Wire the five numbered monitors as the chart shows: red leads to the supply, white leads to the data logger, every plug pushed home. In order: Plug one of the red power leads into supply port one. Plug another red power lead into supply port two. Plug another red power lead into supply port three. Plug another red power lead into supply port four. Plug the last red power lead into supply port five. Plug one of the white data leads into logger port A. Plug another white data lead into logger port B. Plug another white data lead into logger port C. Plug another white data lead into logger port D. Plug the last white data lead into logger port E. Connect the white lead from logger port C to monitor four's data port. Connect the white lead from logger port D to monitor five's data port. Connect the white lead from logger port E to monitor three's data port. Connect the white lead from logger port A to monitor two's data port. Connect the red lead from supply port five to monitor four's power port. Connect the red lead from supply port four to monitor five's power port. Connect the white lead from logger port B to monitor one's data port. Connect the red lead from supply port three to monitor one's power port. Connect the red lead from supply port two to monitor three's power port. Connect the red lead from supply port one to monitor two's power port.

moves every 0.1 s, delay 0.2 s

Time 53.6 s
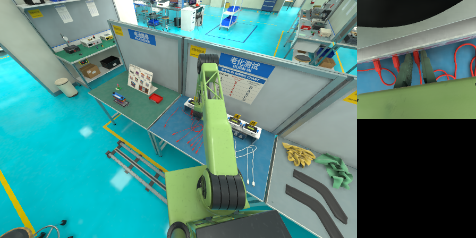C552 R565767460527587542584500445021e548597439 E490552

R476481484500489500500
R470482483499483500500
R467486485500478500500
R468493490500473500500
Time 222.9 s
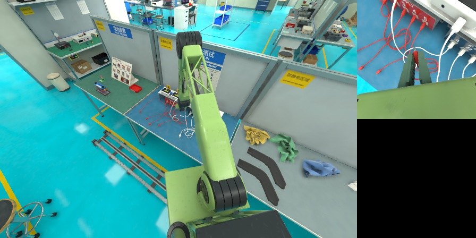C552 R507735468490587548598501519011e514565426 E490552

R553496494500531499500
R547501493500528499500
R540506495500525499500
R532512500500521499500
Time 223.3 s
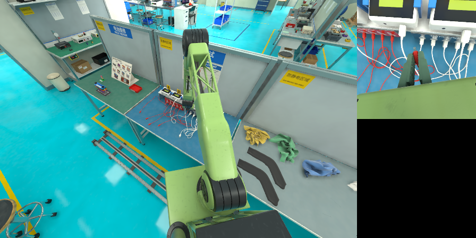C552 R530732466513587548596501472011e522562427 E490552

R524515503500516500500
R515511506500509500500
R508504506
R504501504
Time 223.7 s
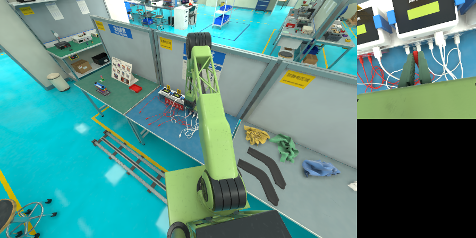C552 R543738466526587542584501446011e527567429 E490552

hold
R500500501500501500500
hold
R500500500
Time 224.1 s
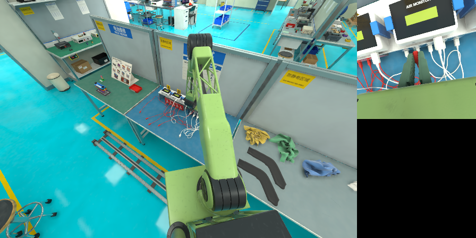C552 R545738468527587541583500445011e529568430 E490552

hold
hold
hold
R501500501
R502501503501499499500
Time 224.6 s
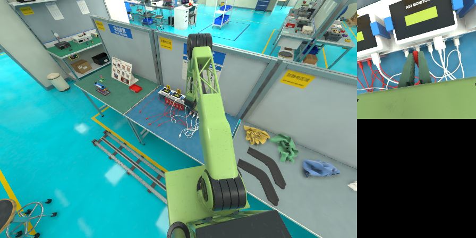C552 R545738468527587541583500444011e529568430 E490552

R503501504
R503501504
R504500504
R503500504
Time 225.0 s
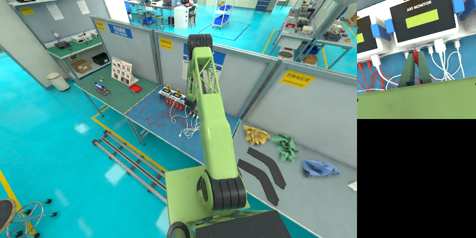C552 R546738469528586542584500445011e529569430 E490552

R503500505
R504500506
R504500506
R504500507
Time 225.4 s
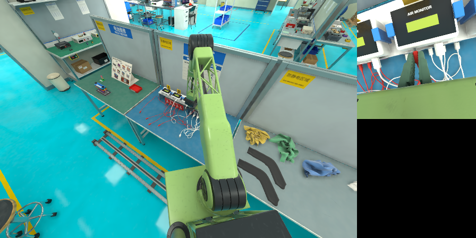C552 R547738470527587542584500445011e531569430 E490552

R504500508
R505500508
R503500506
hold
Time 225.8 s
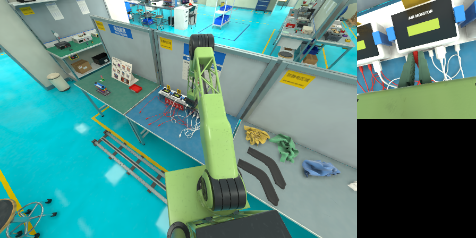C552 R548738472527587541584500445011e532569430 E490552

R503500505
R502500504
R501500502
hold
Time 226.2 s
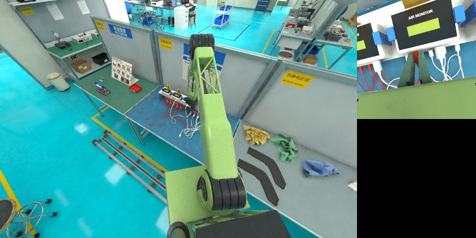C552 R548738472527587541584500445011e532569430 E490552

R501500501
hold
hold
R500500500500500500500
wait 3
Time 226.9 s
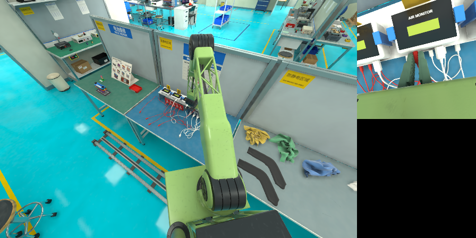C552 R548738472527587542584500445011e532569430 E490552

R500500500500500500510
hold
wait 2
R500498499
R498493497
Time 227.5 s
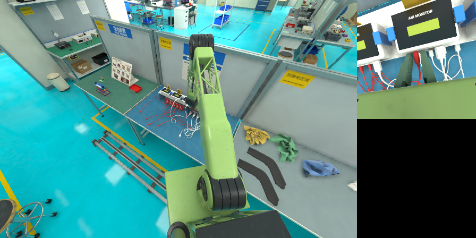C552 R548738472527587542584500445021e532569430 E490552

R494488495500498499500
R485486491500493499500
R475487490500487500500
R465490494500481500500
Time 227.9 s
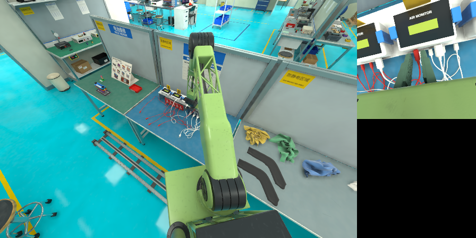C552 R546735470527586542584500446021e530566429 E490552

R455496500500475500500
R447503508500471501500
R444508512500469501500
R443510511500469500500
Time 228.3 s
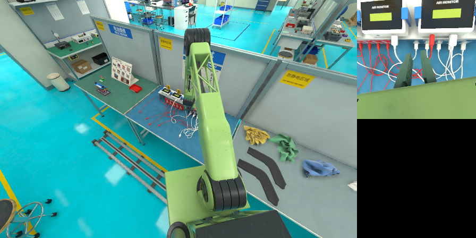C552 R531731468515586548596499472021e523562426 E490552

R443510507500469500500
R443510503500468501500
R445510500500468501500
R446510496500468501500
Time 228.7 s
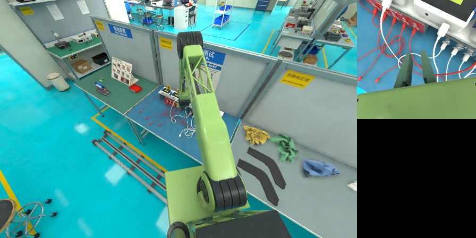C552 R506735472491587549598499519021e514566427 E490552

R448510492500468501500
R452510490500469501500
R455510487499470501500
R459510485499471501500
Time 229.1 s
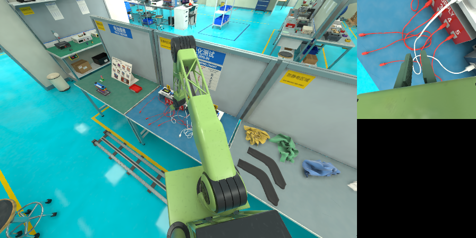C552 R482739471469586539578499563021e506571427 E490552

R463510483500471500500
R466509481500470500500
R468509480500470501500
R472510479500471501500
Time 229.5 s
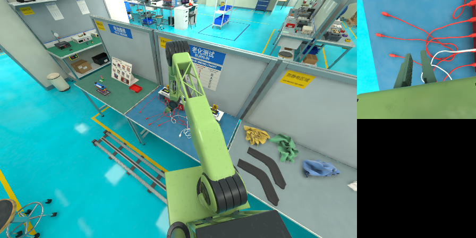C552 R463744464455587521542500591021e498576427 E490552

R475510478499471500500
R479509478499470500500
R484510479500471501500
R490513480500473500500
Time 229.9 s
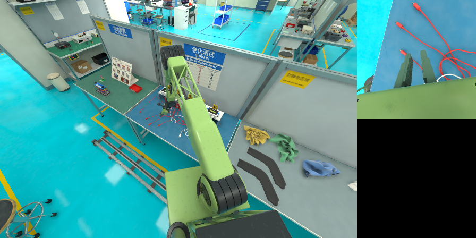C552 R450748455450587499498500600021e491582427 E490552

R495516481500475500500
R500519483500478500500
R505522485499482500500
R505518489499487500500
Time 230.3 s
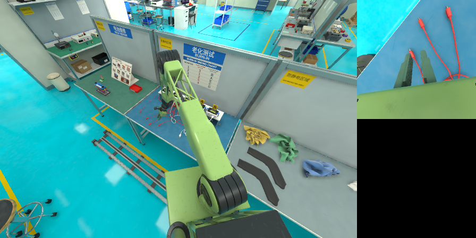C552 R445754446455587479457499590021e486588427 E490552

R504511493500492500500
R502506496500496500500
R501503499
hold
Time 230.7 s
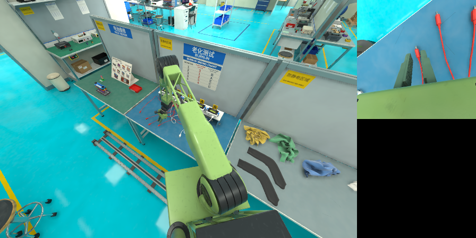C552 R447761440460586469439500579021e484596428 E490552

hold
hold
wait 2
R499504499500499500500
R497509498
